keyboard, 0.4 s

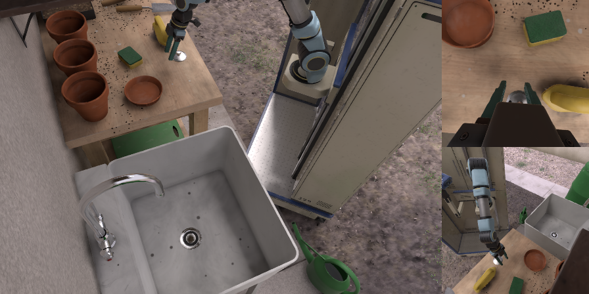R -155 1000 1079, -32 94 -14, -40 0 92, 40. Camera 1926, 5 85 53, 100 -6 0

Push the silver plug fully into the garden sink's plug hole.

> d30 f6 w27
